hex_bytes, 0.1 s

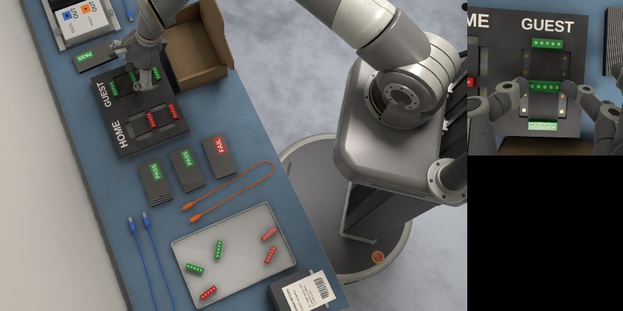R -289 1288 660, -36 92 -14, -40 -2 91, 42, tips 0 -34 176, 30 94 176, 0 31 178, -30 95 176. Camera 1365, 0 95 31, 100 0 0

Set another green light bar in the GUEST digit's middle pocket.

7E9803822800800800D1C800800800800800800800800800800800800
